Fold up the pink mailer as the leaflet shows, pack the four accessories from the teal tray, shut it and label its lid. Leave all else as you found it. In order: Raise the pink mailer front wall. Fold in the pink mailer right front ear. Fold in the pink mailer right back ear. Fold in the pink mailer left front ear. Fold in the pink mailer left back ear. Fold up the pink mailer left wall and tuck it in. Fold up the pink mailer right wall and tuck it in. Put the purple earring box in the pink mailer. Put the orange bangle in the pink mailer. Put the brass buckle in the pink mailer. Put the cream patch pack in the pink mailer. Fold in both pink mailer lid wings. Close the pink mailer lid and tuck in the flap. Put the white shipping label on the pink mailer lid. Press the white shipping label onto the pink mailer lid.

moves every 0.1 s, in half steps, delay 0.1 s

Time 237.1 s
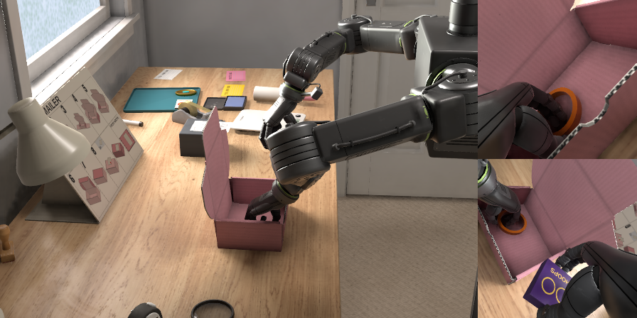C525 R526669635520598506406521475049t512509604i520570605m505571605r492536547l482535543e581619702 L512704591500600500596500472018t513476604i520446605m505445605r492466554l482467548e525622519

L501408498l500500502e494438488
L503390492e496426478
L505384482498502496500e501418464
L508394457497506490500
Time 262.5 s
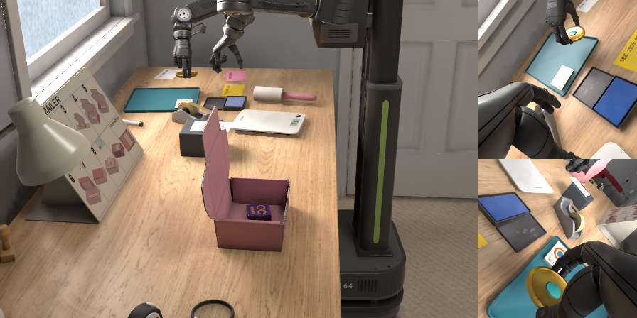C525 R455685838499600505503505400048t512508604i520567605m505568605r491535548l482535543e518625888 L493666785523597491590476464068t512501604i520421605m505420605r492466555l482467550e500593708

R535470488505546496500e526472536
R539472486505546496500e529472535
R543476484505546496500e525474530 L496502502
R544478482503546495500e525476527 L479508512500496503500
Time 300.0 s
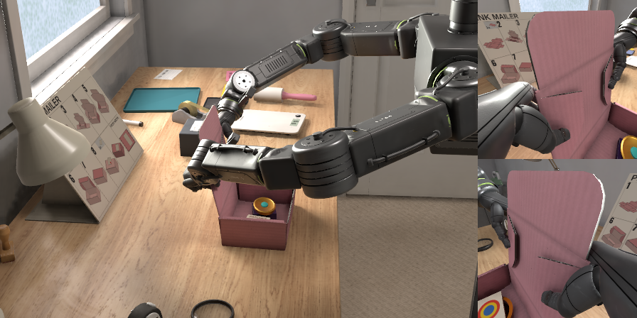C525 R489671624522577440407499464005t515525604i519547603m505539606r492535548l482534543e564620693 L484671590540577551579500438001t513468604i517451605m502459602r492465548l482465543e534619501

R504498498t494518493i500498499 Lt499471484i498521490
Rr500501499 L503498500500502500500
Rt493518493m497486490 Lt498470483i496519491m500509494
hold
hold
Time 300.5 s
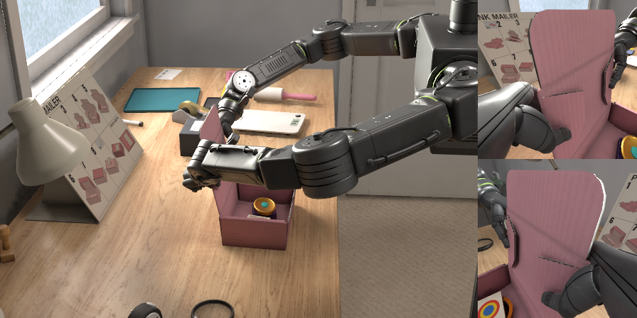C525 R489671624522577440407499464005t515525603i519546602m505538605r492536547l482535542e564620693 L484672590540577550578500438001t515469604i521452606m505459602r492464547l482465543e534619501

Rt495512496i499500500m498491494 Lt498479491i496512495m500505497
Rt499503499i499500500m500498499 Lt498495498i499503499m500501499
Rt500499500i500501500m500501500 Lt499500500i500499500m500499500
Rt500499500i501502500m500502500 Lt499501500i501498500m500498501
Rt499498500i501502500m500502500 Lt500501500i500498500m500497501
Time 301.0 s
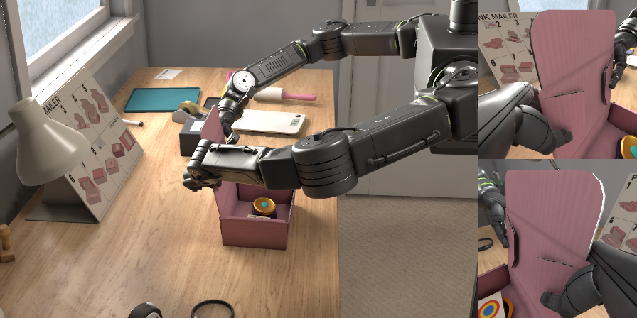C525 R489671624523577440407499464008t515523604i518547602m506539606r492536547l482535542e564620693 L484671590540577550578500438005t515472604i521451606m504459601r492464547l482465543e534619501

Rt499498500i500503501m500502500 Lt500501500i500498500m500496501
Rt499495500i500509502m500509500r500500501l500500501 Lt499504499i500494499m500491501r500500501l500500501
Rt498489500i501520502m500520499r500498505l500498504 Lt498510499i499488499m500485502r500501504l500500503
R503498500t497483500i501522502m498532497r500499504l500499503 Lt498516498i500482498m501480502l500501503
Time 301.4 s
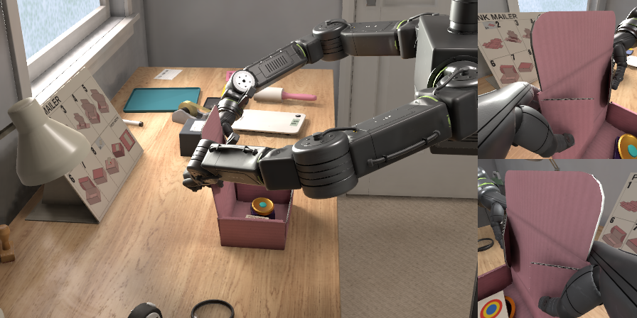C525 R489671624523577440407500464021t515517604i519555604m506546606r492536547l482535543e564620693 L484671590540577550578500438017t514478605i521445605m505452603r492464548l481465544e534619501

Rt497484499i501514501m499521499r500498504l501498505 Lt498518499i498483499m501482502r500502505l501502505
Rt498488499i500504500m500509500r500499504 Lt499515499i499492500r500500503l501502503
Ri500499500r500500504l501499503 Lt499507499i499499501r500500502l501501502
Rt499499500i500498500 Lt500498501i500502501m500498500r500500502l500500501
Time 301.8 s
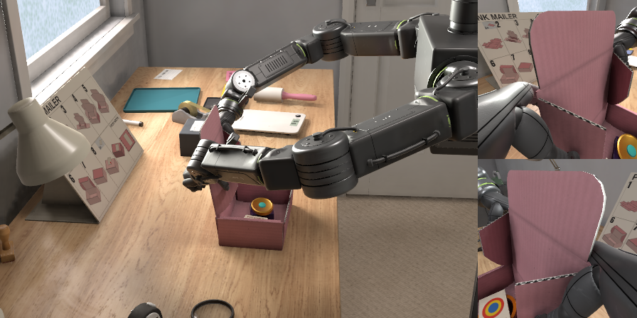C525 R489671624523577440407500464061t512498603i520572605m505571605r492533553l482533548e564620693 L484671590540577550578500437055t512497603i520428604m505432605r492465553l482467548e534619501

Rt500502500l500500501 Lt501494501l500500501
Rt500504501r500500501 Lt501494501l500500501
Rt501505501 Lt501494501
Rt501506501
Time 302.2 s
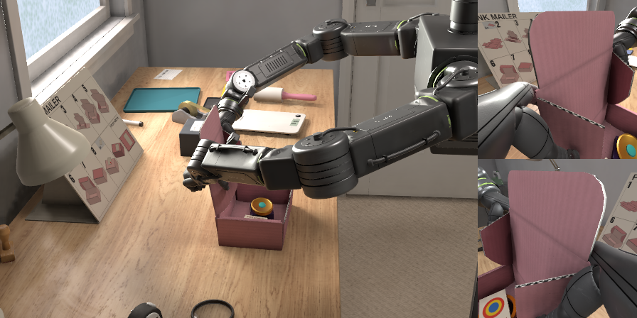C525 R489671624523577440407500464059t511499604i520570605m506570605r492534555l482533550e564620693 L484671590540577550578500437051t512494604i520430605m506430605r492466555l482467550e534619501

Rt501506500 Lt501496500
Rt501506500
Rt501505500
Rt501504500
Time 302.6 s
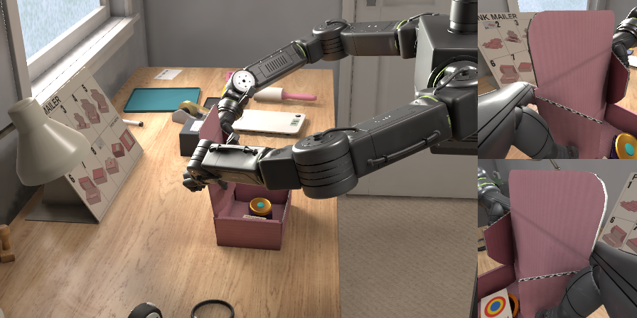C525 R489671624523577440407500464054t512504604i520570605m506570605r492534556l482533550e564620693 L484671590540577550578500437048t513491604i520430605m505430605r492466555l482467550e534619501

Rt501504501
R504498501 L504498498
R511498508 L507498490
R517496514t501502500 L512498484
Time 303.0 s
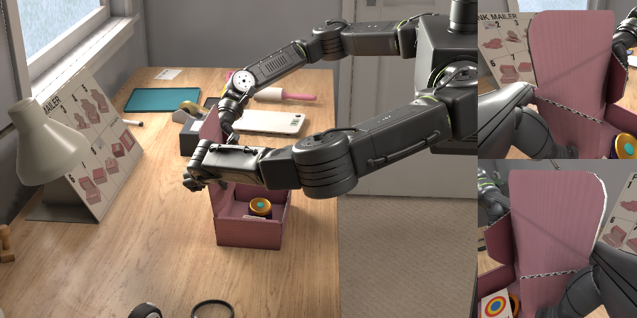C525 R489671624523577440407500464052t512506605i520570605m506570605r492534556l482533550e564620693 L484671590540577550578500437047t513490604i520430605m505430605r492466555l482467550e534619501

R523498519t501501500 L516498477t500501500
R527498521 L518498474
R525498527t501500500 L517498468
R518498537t500499500 L511498464
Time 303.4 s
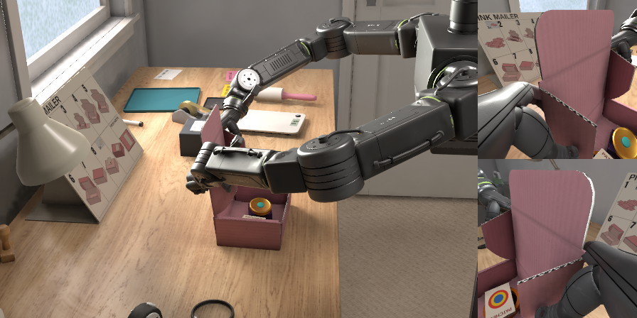C525 R493671627523577440407500464051t513507605i520570605m506570605r492534556l482533550e567619696 L486671586540577550578500438048t513491604i520430605m505430605r492466555l482467550e536619498

R506498551t500498500e515500513 L498498454i500501500
R493496561t499500500 L481496447
R487494567503498500500t500502500 L464492440e503502495
R495492563509494501500t500503500 L461480441500496500500
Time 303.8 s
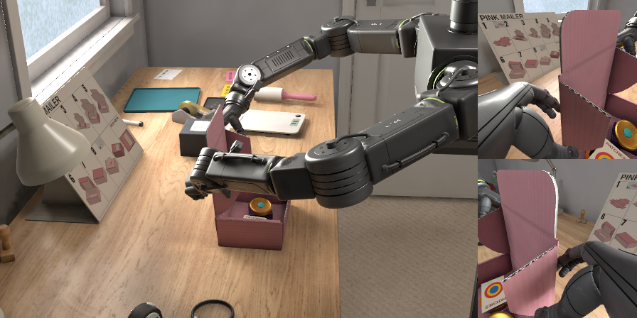C525 R493671635523577440407500464052t513506605i520570605m506570605r492534556l482533550e571619699 L485671578540577550578500438048t513491604i520430605m505430605r492466555l482467550e539619494

R523492548522490503500 L476448447498484503500
R553490532534484504500 L497416452495472504500
R573490522541480504500 L516388457492462504500
R580490515544478504500 L521376466492458504500e543404449
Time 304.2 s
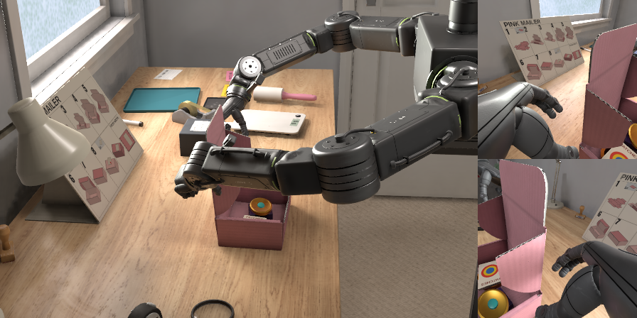C525 R497670644525584452409503458049t513509605i520570605m506570605r492534556l482533550e573616702 L480662570534578552584500446048t513491604i520430605m505430605r492466555l482467550e541615489

R576496510545478505500 L514372488492458504500e532398469
R569500500541476507500 L504376515492460504500e512406496
R556506490530468509500 L494386547490464503500e492408526
R544510482520462514500 L487402574490468503500
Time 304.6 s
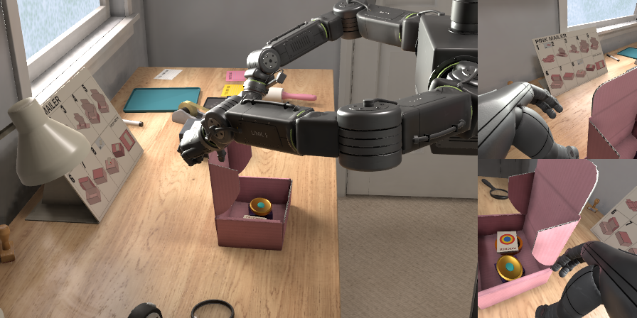C525 R508670646527593474414511450049t513509605i520570605m506570605r492534556l482533550e578609706 L482644567521581555594500465048t513491604i520430605m505430605r492466555l482467550e547598482

R537516472511456515500e493502495 L490430598493472503500
R531520466508454516500e487506491 L496458610496478502500
R529522462508454516500e481504489 L503482600499484502500
R529522459508454516500e482508487 L506496578
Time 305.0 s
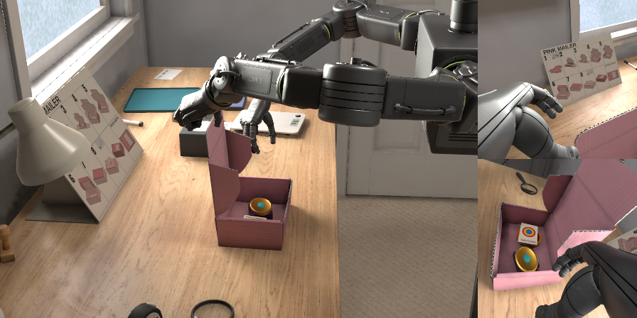C525 R515673641522597491429509430049t513509605i520570605m506570605r492534556l482533550e578608706 L480631584510584553598500482048t513491604i520430605m505430605r492466555l482467550e542586492

R527522458508454516500 L507500546
R528520456507454517500
R529522459507454517500 L504500505500498500500
R529522459507454517500
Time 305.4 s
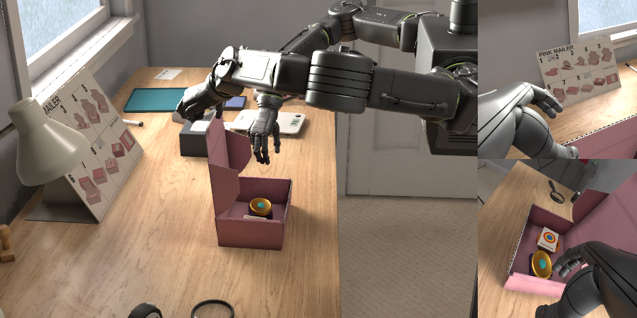C525 R519677635514599500449507414049t513509605i520570605m506570605r492534556l482533550e575609704 L480631592508584554599500484048t513491604i520430605m505430605r492466555l482467550e538583500

R528520461508454516500
R524520466507460515500
R517512475506472509500
hold
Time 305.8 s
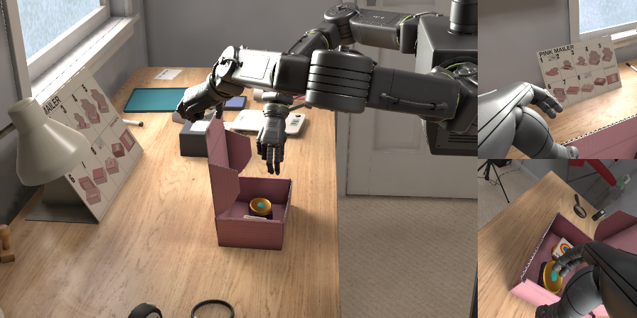C525 R523680629504600507471508405049t513509605i520570605m506570605r492534556l482533550e573611702 L480631592508584554599500485048t513491604i520430605m505430605r492466555l482467550e538583500

hold
hold
hold
R504516501490500503500t500503500i500496500m500496500 L504508508t500496500i500504500m500504500
R508532503481498506500t500509500i500490500m500491500 L508518516500502500500t500490500i500510500m500510500
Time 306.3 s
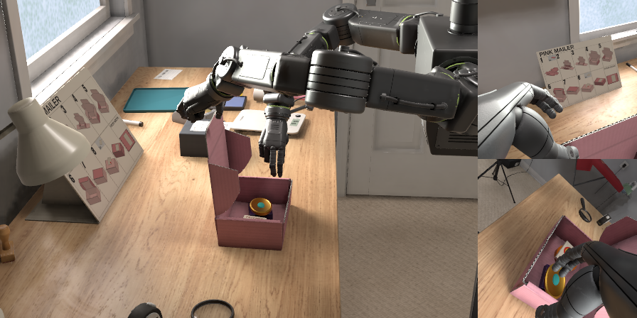C525 R523681628502600508475509404049t513509605i520570605m506570605r492534556l482533550e571612701 L480631592508584554599500485048t513491604i520430605m505430605r492466555l482467550e538583500

R509544504478498507500t500504500i500498500m500498500 L511526522t500496500i500501500m500502500
R507546505481500506500t501516497i499492499m499493498r500500498l500501499e519532508 L513528524t501485498i499507499m500506498r500500499l500500499
R506544502484500506500t500502500i500496500m500496500r500499500l500500501 L513530524500502500500t500498500i500504500m500504500r500501500l500500501
R503540502485500504500t500506499i500496500m500496500r500499500l500500501 L511530522t500498500
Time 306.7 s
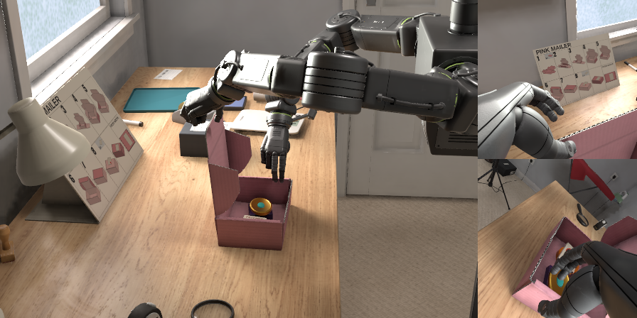C525 R524687628499600498476498403034t513517604i520563605m505564605r492534555l482533549e575617703 L481635595508584554599500484034t513482604i520436605m505437605r492466555l482467550e537584502

R503528502t501517495i499490498m500491498r500500499l500500499 L511530522m500501501l500500501
R502514501t499501500i500498500m500499500r500501500l501500500 L511526522502502501500t501486497i499507499m500506498r500500499l500500499
Rt499493501i500503500m500502501 L508518516t499500500i500502500m500502500r500500501l500500499
Rt499488503r500500501l500500501 Lt500494499i500504499m500504499r500499500
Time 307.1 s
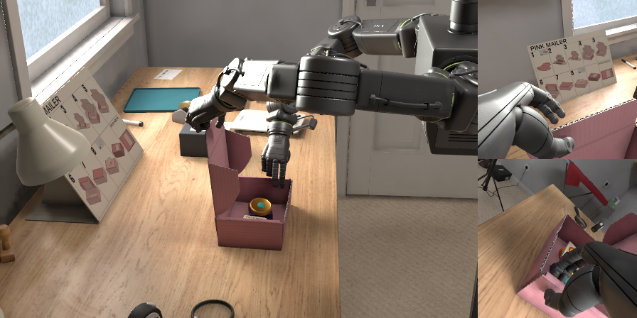C525 R524692629498600492476491403014t514529602i519555604m505556603r492533554l482533549e577621703 L483639598509584553599500484027t513480604i520441605m505441605r492467555l482467550e534586505

Rt500494501 L504504501500500500500t499506501i501498500m500498501r500500501
L503502500t500504501
Li500498501m500498501
hold
